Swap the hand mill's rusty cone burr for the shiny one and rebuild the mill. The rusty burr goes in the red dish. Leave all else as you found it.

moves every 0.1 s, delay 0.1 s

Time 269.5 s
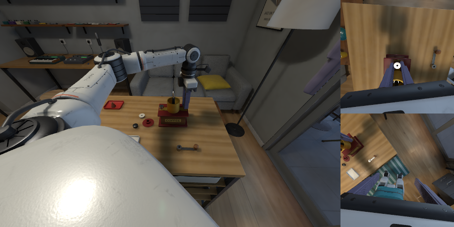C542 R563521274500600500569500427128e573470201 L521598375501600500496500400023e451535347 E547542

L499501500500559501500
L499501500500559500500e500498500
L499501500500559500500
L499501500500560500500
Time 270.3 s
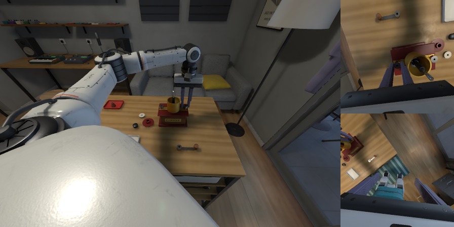C542 R563520274500600500569500427128e572470201 L521598375500600500403500526023e451535347 E547542

L500501500500555500510
L500501500500535500507
hold
hold
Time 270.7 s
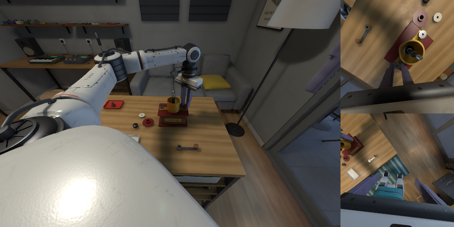C542 R563520274500600500569500427128e572470201 L521598375500600500430500571027e451535347 E547542

hold
hold
L500499501500496500500
L500499501500475500500
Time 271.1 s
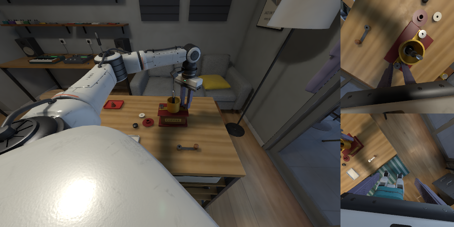C542 R563520274500600500569500427128e572470201 L521598375500600500428500570030e451535347 E547542

L500500500500453500500
L500500500500443500500e500499500
L500500500500441500500
L500500500500441500500e500498500
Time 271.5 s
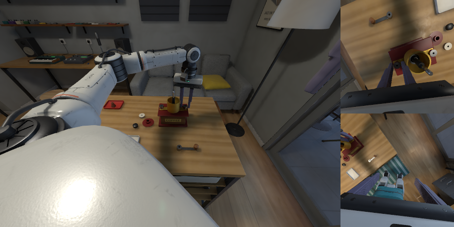C542 R563521274500600500569500427128e573470201 L521599375500600500400500498030e451535347 E547542

L500501500500441500500
L500500500500441500500
L500500500500441500500e501497500
L500500500500441500500
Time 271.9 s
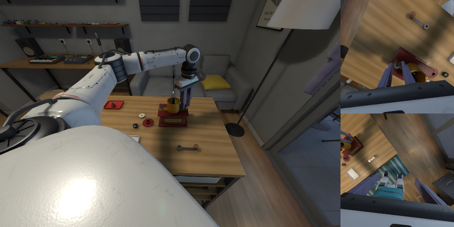C542 R563521274500600500569500427128e573470201 L521599375500600500439500421030e451535347 E547542

L500499500500441500500
L500500499500440500500
L500500500500440500500e500500500
L500500500500441500500
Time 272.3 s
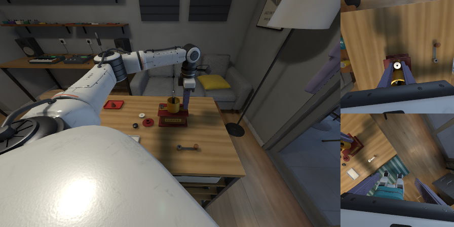C542 R563520274500600500569500428128e572470201 L521599375500600500524500403030e451535347 E547542

L500500500500441500500e501498500
L500501500499441500500
L500500500499441500500
L500500500500441500500e500499500
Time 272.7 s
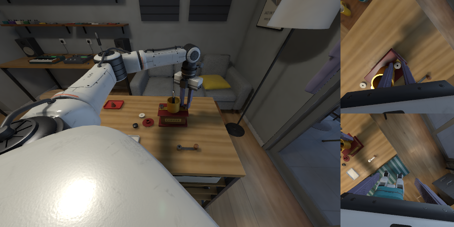C542 R563520274500600500569500427128e572470201 L521598375500600500591500458030e451535347 E547542

L500500500500441500500
L500500500500441500500
L500500500500441500500e501497500
L500500500500441500500
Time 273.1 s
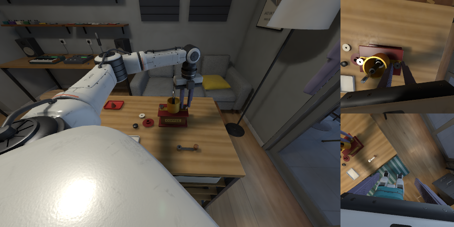C542 R563521274500600500569500427128e573470201 L521599375500600500590500545030e451534347 E547542

L500499500500441500500
L500500500500441500500
L500500500500445500470e500500500
L500500500500465500500
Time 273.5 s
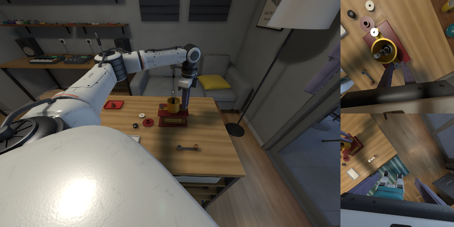C542 R563521274500600500569500428128e573470201 L521599375500600500524500597030e451535347 E547542

L500500500
hold
hold
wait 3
L500500500500525500500
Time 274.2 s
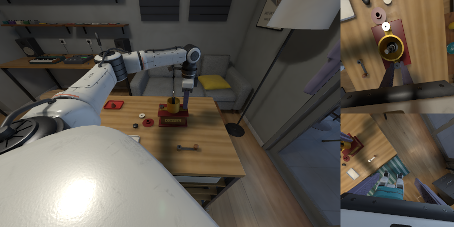C542 R563521274500600500569500427128e573470201 L521599375500600500513500599022e451535347 E547542

L500501500500549500500e500500500
L500501500500558500500
L500501500500559500500
L500501500500559500500e500500500
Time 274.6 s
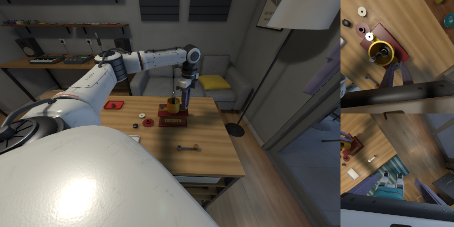C542 R563521274500600500569500427128e573470201 L521599375500600500574500568022e451535347 E547542

L500501500500559500500
L500501500500559500500
L500501500500560500500e500500500
L500501500500560500500
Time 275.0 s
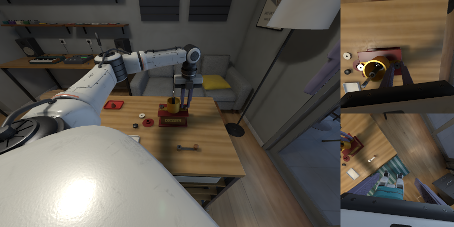C542 R563521274500600500569500427128e573470201 L521599375500600500599500485022e451535347 E547542

L500501500500559500500
L499501500500559500500e499500500
L499501500500559500500
L499501500500559500500
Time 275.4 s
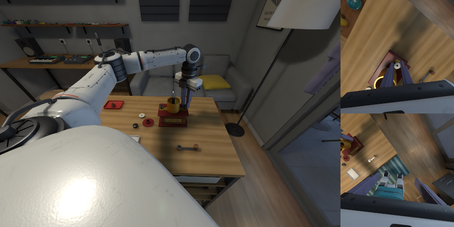C542 R563521274500600500569500428128e572470201 L521599375500600500550500413022e451535347 E547542

L499501500500559500500e500500500
L499501500500559500500
L499501500500559501500
L499501500500559501500e502498500
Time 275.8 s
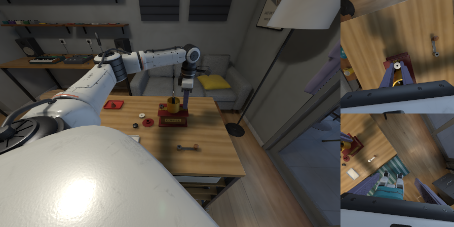C542 R563521274500600500569500427128e572470201 L521599375501600500464500407022e451535347 E547542

L499501500500560500500
L499501500500560500500
L499501500500559500500
L499501501500559500500e501497500
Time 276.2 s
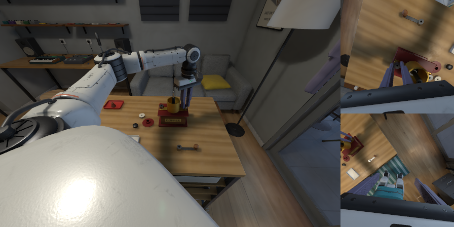C542 R563520274500600500569500427128e572470201 L521599375500600500404500471022e451535347 E547542

L500501501500559500500
L500501501500559500500
L500501501500555500510
L500501500500534500508
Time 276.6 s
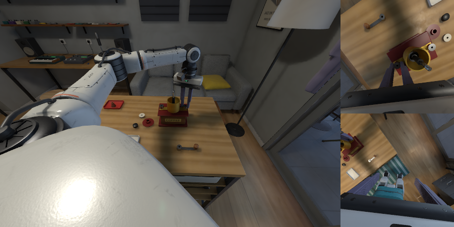C542 R563520274500600500569500428128e572470201 L521598375500600500417500556022e451535347 E547542

L500501500500512500500
hold
L500500501500496500500
L500499500500475500500
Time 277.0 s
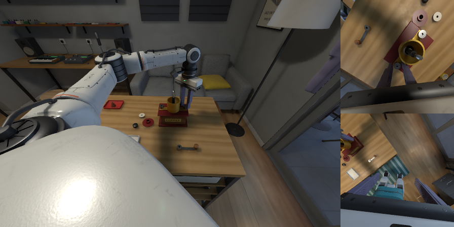C542 R563520274500600500569500427128e572470201 L521599375500600500429500571030e451535347 E547542

L501499500501453500500e500498500
L500500500501443500500
L500500500500441500500
L500500500500440500500e501499500
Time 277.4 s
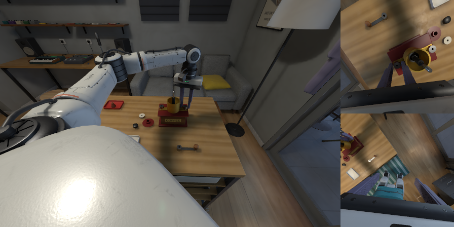C542 R563521274500600500569500427128e573470201 L521599375500600500400500509030e451536347 E547542

L501500500500441500500
L500500500500441500500
L500500500500441500500e498498499
L500500500500441500500
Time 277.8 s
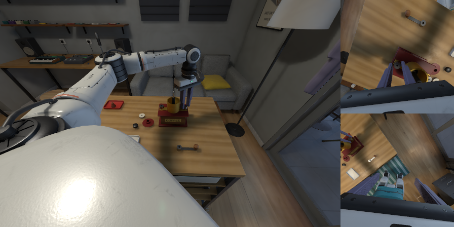C542 R563521274500600500569500427128e572470201 L521599375500600500431500428030e451535347 E547542

L500499500500441500500
L500500500500441500500e500498500
L500500500500441500500
L500500500500441500500
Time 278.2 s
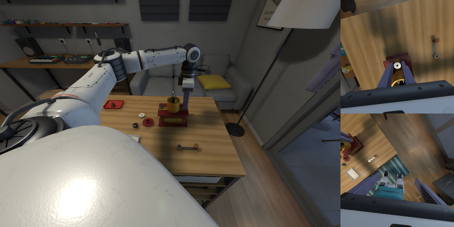C542 R563520274500600500569500428128e572470201 L521599375500600500513500401030e451534347 E547542

L500501500500441500500
L500500500500440500500e501497500
L500500500500440500500
L500499500500441500500
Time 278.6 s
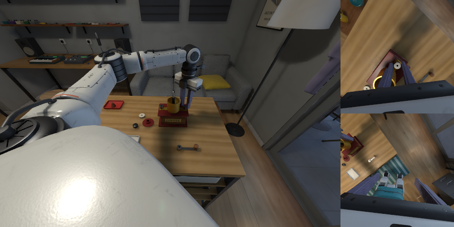C542 R563520274500600500569500427128e572470201 L521599375500600500586500448030e451534347 E547542

L500500500500441500500
L500500500500441500500e500500500
L500500500500441499500
L500500500500441499500e499498500
